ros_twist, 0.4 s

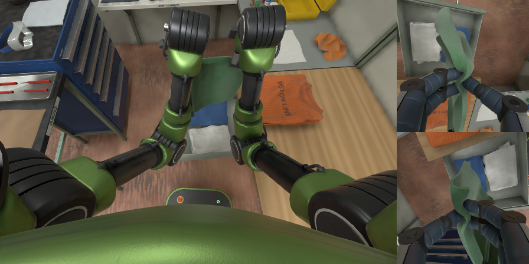R 557 -96 1153, 25 7 -97, -97 8 -24, 0, tips 0 -7 142, 12 9 144, -12 8 144. L 540 41 1153, 25 -4 -97, 95 18 24, 0, tips 0 8 143, 12 -9 145, -12 -9 145. Base. Head 3 66. Camera 94 3 1591, 40 2 -91, 5 -100 0

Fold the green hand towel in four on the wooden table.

right_twist: {linear: {x: 0.000, y: -0.001, z: 0.039}, angular: {x: 0.00, y: 0.00, z: 0.00}}
right_gripper: {position: 0.000}
right_thumb: {thumb_x: 0.000, thumb_y: 0.000, thumb_z: 0.000}
right_index: {index_x: 0.000, index_y: 0.000, index_z: 0.000}
right_middle: {middle_x: 0.000, middle_y: 0.000, middle_z: 0.000}
left_twist: {linear: {x: 0.001, y: -0.001, z: 0.039}, angular: {x: 0.00, y: 0.00, z: 0.00}}
left_gripper: {position: 0.000}
left_thumb: {thumb_x: 0.000, thumb_y: 0.000, thumb_z: 0.000}
left_index: {index_x: 0.000, index_y: 0.000, index_z: 0.000}
left_middle: {middle_x: 0.000, middle_y: 0.000, middle_z: 0.000}
cmd_vel: {linear: {x: 0.000, y: 0.000}, angular: {z: 0.000}}
head: {pan: 0.00, tilt: 0.00}
